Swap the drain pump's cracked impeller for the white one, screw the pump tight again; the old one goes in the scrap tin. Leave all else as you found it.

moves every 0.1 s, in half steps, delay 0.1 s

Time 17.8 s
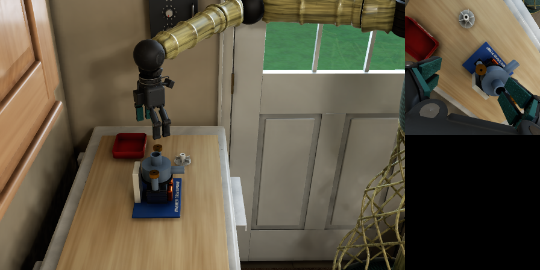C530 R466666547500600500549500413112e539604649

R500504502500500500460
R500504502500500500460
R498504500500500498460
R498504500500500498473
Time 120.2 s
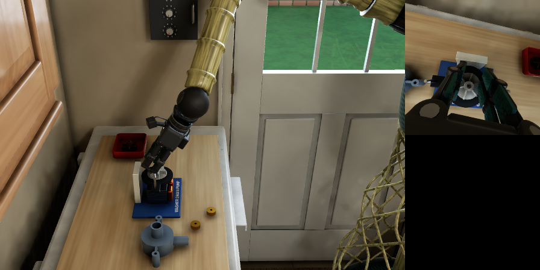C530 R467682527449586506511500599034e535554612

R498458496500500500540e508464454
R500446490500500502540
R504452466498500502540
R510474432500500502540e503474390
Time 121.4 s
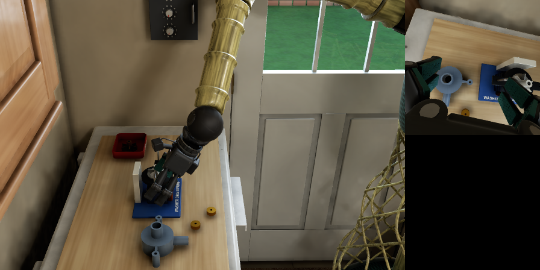C530 R474678487447584506511500599112e535555581

R508520454
R504516468
R500512484
R498506496
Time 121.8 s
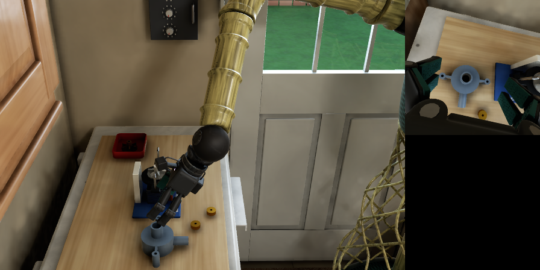C530 R476683476445584506511500599112e536560571

hold
R498502504
hold
R494512502500500502460
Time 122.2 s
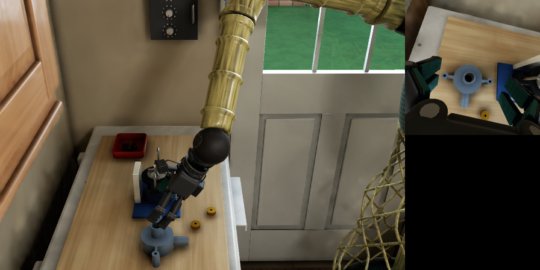C530 R476683475445583506511500599112e536560570

R490528504500498502460
R486546504500498500460e508540434
R480556504500498500460e506552434
R482556506500500500471e508548436
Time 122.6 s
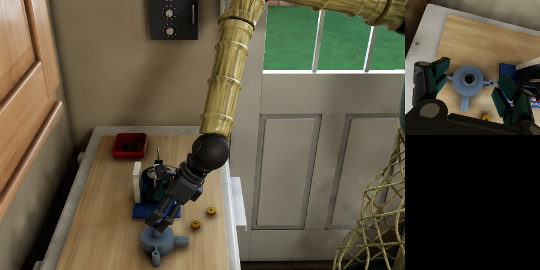C530 R475688475445583506510500600078e535564568

R486544504e510540436
R490530504
R494518504
hold
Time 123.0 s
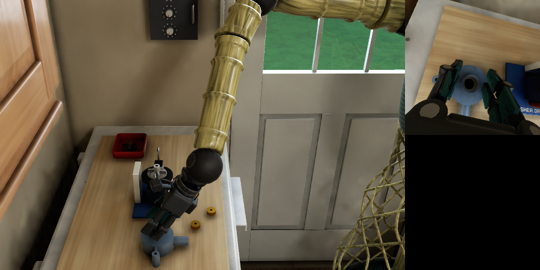C530 R472697475445583506510500600050e534571566

R498504504
R498502504500500500470
hold
R498502502
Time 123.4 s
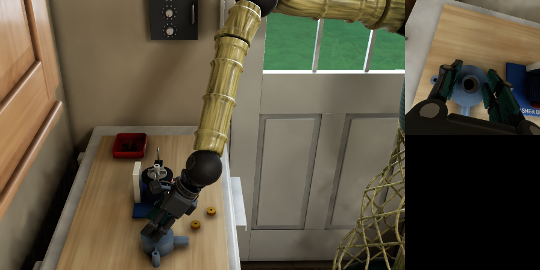C530 R472698476445583506510500600047e534572566

hold
hold
hold
R498482504
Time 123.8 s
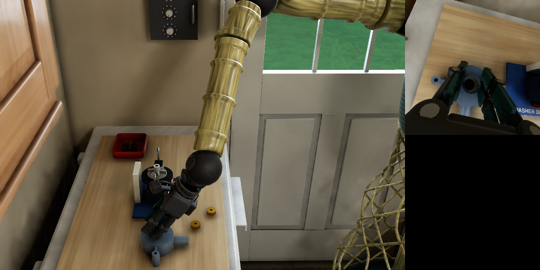C530 R472698476445583506510500600031e534572566

R498460504
R498436506e518462466
R498420512e518452474
R496406522e520440482
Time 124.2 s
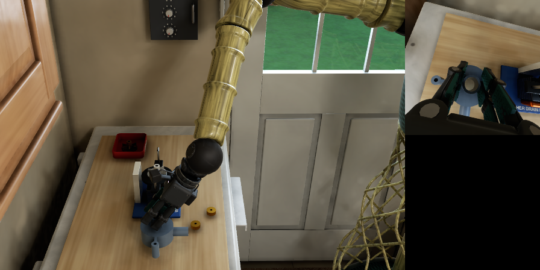C530 R472688476445583506510500600031e535566568

R496396530e522432488
R496398546e522430500
R494404562e522432508
R489418580e522436516
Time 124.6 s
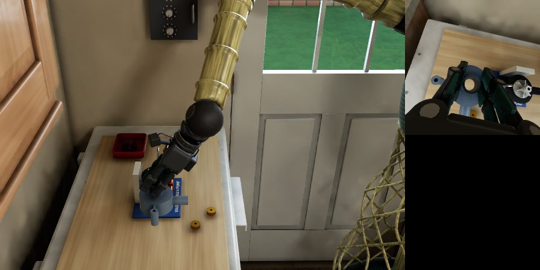C530 R471666483445583505509500600031e537551579

R489434592500502500500e520444522
R487454604e518454528
R487472612e516464528
R487492612e514474524
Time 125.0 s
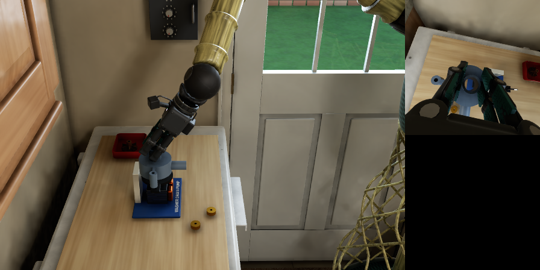C530 R470653503445583505510500599031e539540598

R489510606e510482516
R491528588e504492498
R492536566e498498478
R494536538
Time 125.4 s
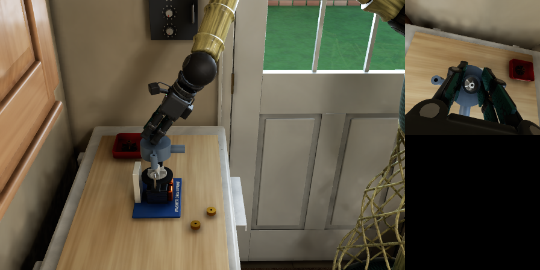C530 R468656523445583505510500599031e541539616

R496532518
R498520506
hold
R498500502
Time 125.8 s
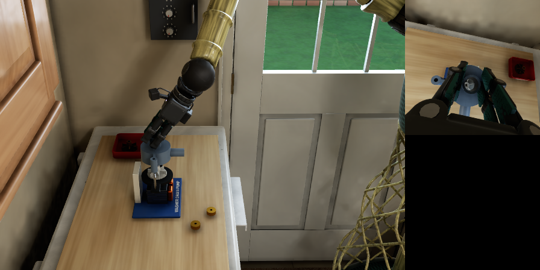C530 R468661526445583506510500599031e540541618

hold
hold
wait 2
R498500500
hold
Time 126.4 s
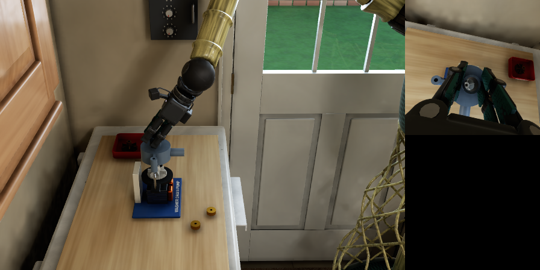C530 R468661527445583506510500599031e541541618

hold
hold
R498508502
R498512502
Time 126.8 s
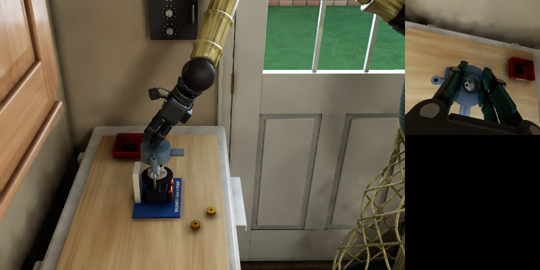C530 R468661526445583506510500599031e541541618

R498514502
R498514502
R498514502
R496514502
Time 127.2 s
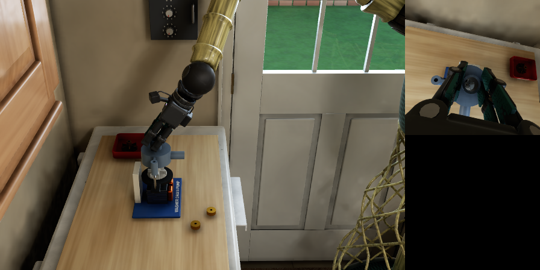C530 R468663526445583506510500599031e540542617

hold
hold
hold
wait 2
R498514502e494496440
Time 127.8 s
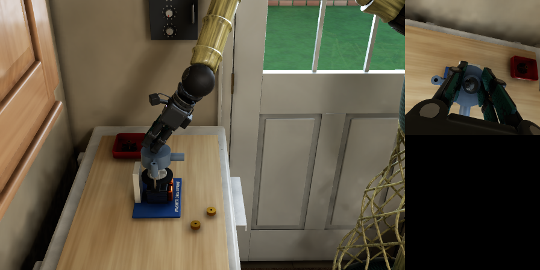C530 R468665526445583506510500599031e539543616

R498524502e492500438
R498532502e490504432
R496532502e490504430
R498534502e490504430
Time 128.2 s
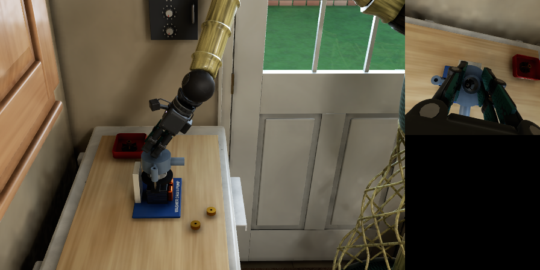C530 R468669526445583506510500599031e538546616

R498532502e492502432
R498528502e492502432
R498524502e494500434
R498514502e496494438
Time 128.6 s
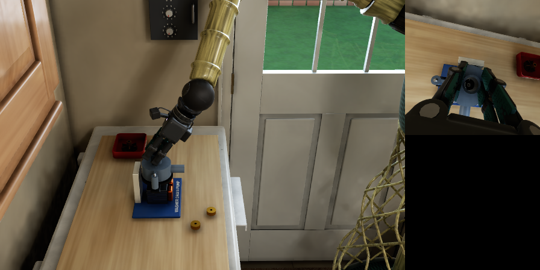C530 R468676526445583506510500599031e537550614

hold
R498506502
hold
R498506502500502500521
hold
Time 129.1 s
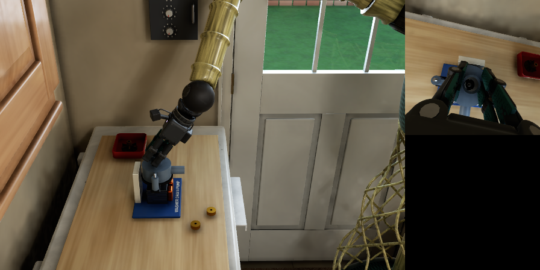C530 R468676526445583506510500599031e536550613

hold
hold
R498498502
R498484502
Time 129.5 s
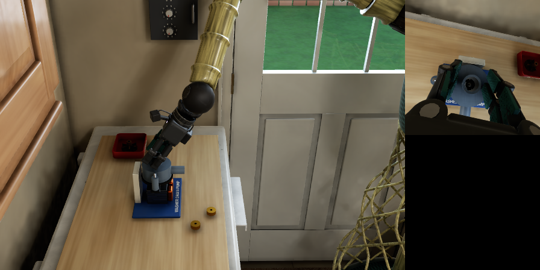C530 R468677526445583506511500599052e536551613

R500468500500500500523
R514460494498500498500e510460452
R534466486498500494500e510460450
R558492476498500488500e506470436
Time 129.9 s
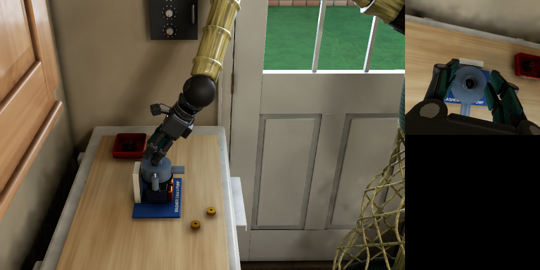C530 R470671525445583506511500599073e538547614

R576522467498500482500e499486422
R584542461498500476500e493502420
R584550461498500470500e487516420
R582560465496498464500
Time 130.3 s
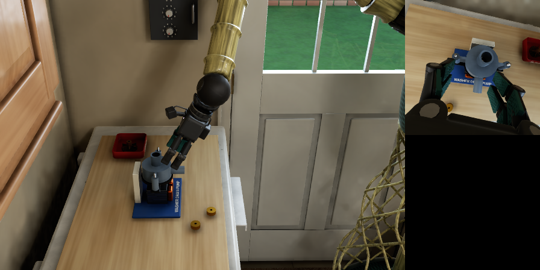C530 R485672518455589505511500599075e538546613

R578566467494498462500
R570572468494500462500
R560574472496500464500e476562428
R542572480496500470500e478564434
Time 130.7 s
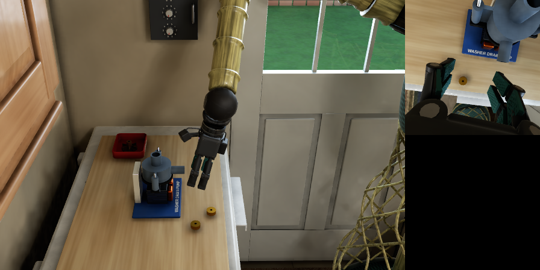C530 R502685511480598502511500599075e534555610

R528564490496500476500e482558434
R514548496496500482500
R504534498498500490500
R500518500498500496500
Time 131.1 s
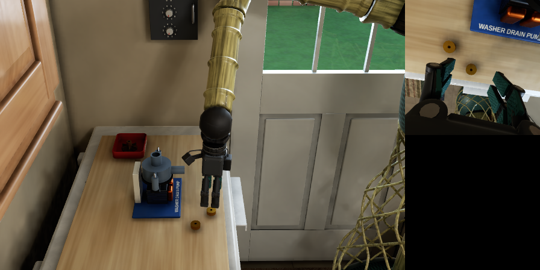C530 R510698508498600500511500599075e531569610

hold
hold
R496502502
R496506502500500500467
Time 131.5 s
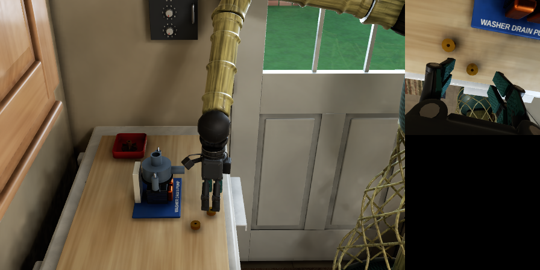C530 R510700508500600500511500599075e531570609

R498520500
R498536500
R496544500
R496544502
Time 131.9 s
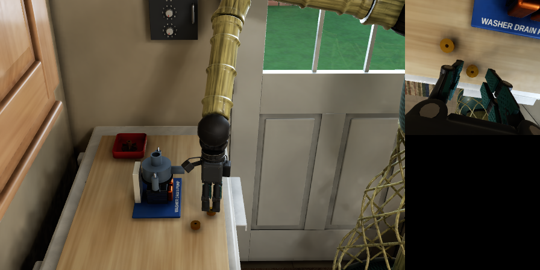C530 R510704507500600500511500599041e530572608

R498534502e496512436
R498520502
hold
hold
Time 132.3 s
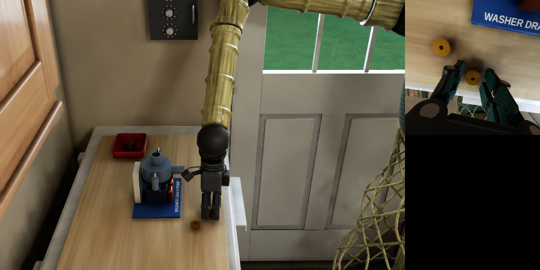C530 R510710507500600500511500599042e529577606

R498504502500500500476
hold
hold
hold
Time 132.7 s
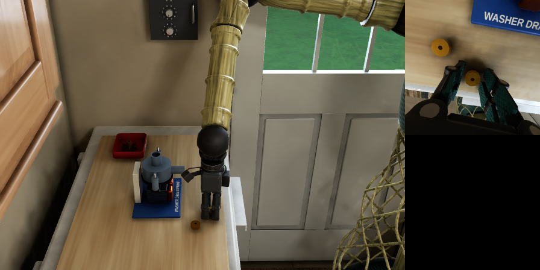C530 R510711507500600500511500599030e529577606

hold
hold
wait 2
R498484502
R498462504
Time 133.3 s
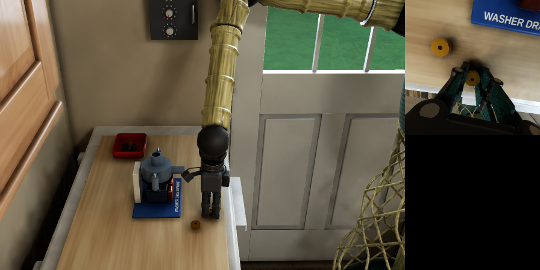C530 R510710507500600500511500599023e529577606

R494442506e504458460
R488428512e506454470
R478418522
R466412532
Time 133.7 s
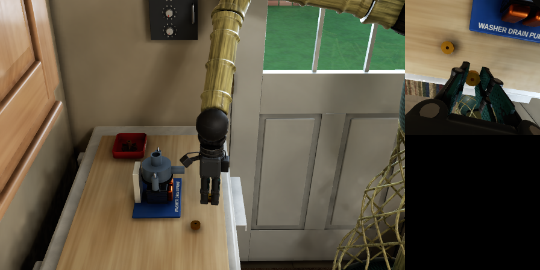C530 R508697509499600500511500599023e531570610

R452416542e510450488
R444424548e508462492
R436436556500500498500
R430444562
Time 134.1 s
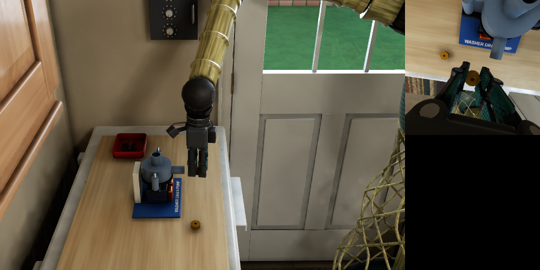C530 R498679518500600500511500599023e534562622

R426454563
R424462565e502478480
R424472565e498488478
R428482563e494490470
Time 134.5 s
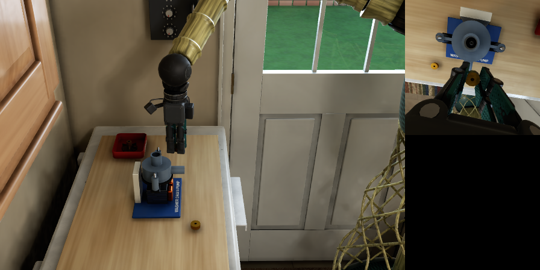C530 R482669531500600500511500599023e537560632

R436496556e492490464
R448506544e490492458
R468516526
R484520512
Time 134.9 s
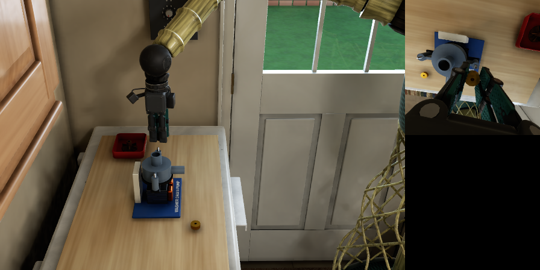C530 R470668542500600500511500599023e537564636

R494516504
R496508502
hold
hold
hold
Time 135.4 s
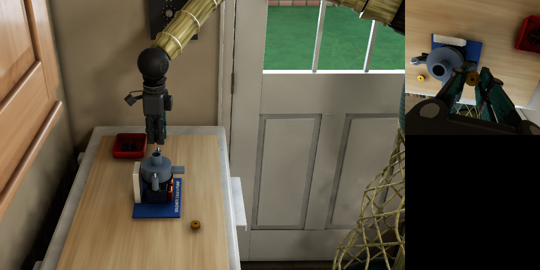C530 R469670543500600500511500599023e537565636

hold
Re490488458
R500502500e488512470
Re488526478
R498504502e488532480
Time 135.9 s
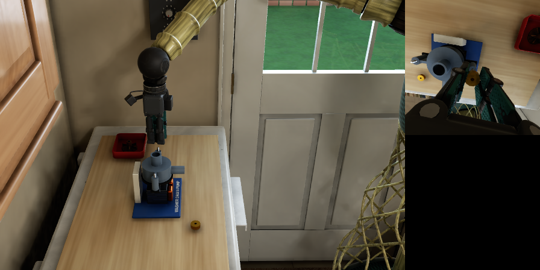C530 R469670543500600500511500599023e537568638

Re488534480
Re486536474
Re486536472
Re486536470
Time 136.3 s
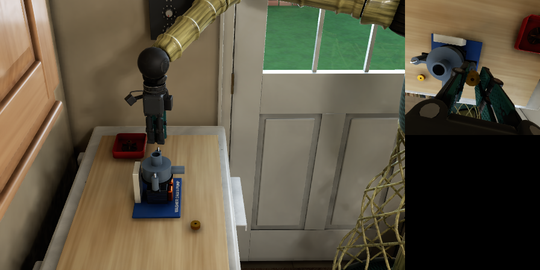C530 R469670543500600500511500599023e537580643

Re486540470
Re486542468
Re484540464
R498506502
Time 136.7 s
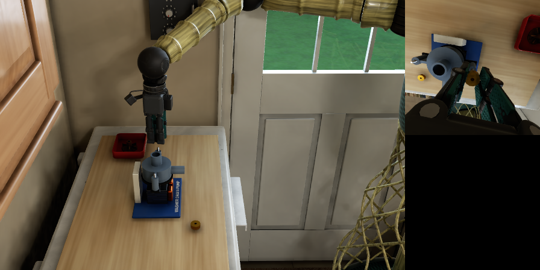C530 R469670543500600500511500599023e537592647

hold
hold
Re490574458
Re494608462
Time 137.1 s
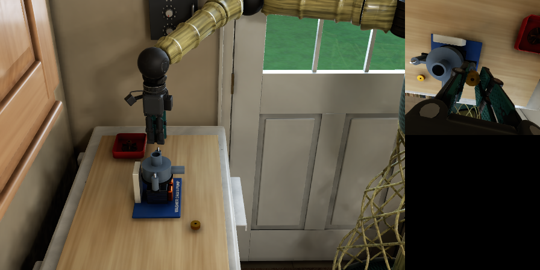C530 R469670543500600500511500599023e538596647

Re494594458
Re490562450
Re488552446
Re488550444
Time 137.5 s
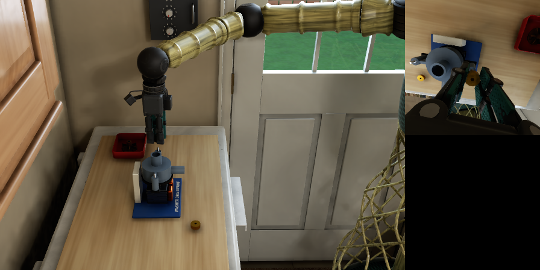C530 R469670543500600499511501599023e540615648

Re488550440
Re490552438
Re488536442
R500506502
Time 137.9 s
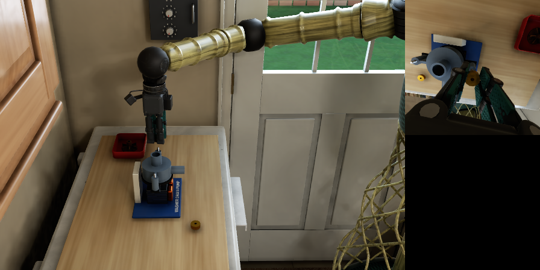C530 R469670543500600499511501599023e542628645

hold
hold
hold
hold
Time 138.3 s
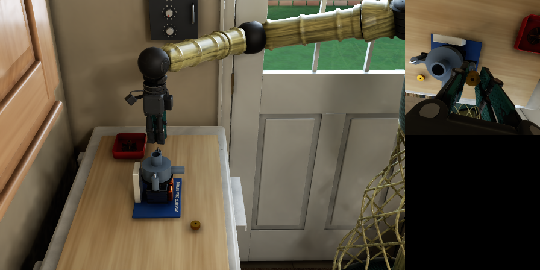C530 R469670543500600500511500599023e542630645

Re478480458
Re474460462
Re472446464
Re472444466
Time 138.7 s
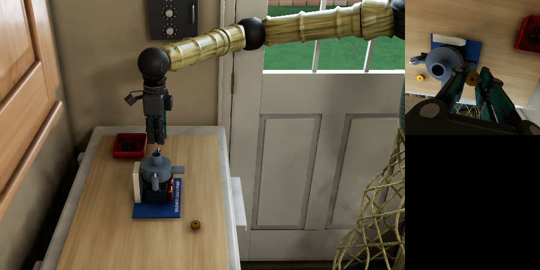C530 R469670543500600500511500599023e542627645

Re470430468
R496500502e472432466
Re474438462
Re474436460
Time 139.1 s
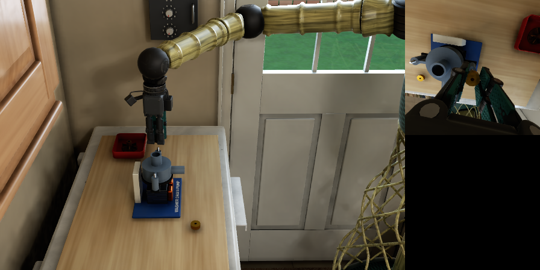C530 R469670543500600500511500599023e540616647

Re474440456
Re476442456
Re476444454
hold
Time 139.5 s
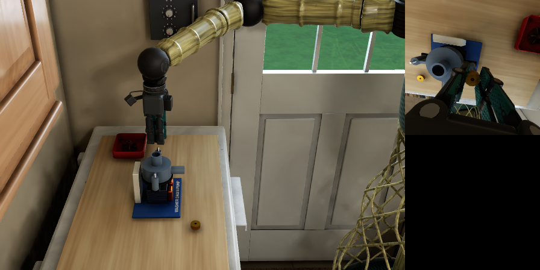C530 R469670543500600500511500599023e538606648

hold
hold
hold
R500512500
R500520500
